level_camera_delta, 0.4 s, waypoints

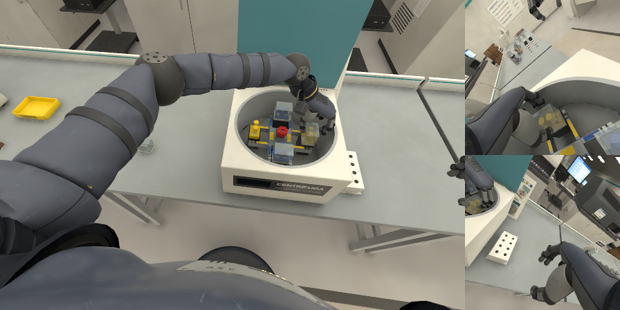R 481 385 163, 0 100 0, 35 0 94, 50, tips 15 14 124, 24 78 125, 6 80 125, -10 41 66, -22 39 59. L 253 488 396, 1 100 0, -99 1 13, 34, tips 15 -21 124, 24 -70 125, 7 -70 124, -11 -43 56, -22 -42 51. Base. Camera 666, 0 85 53, 100 0 0

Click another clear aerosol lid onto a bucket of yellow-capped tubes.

R501501502500500500500t500499500i500500500m500500500r500500499l500500500 L499511500500500501485t502477493i499512497m499511496r500500500l501501501
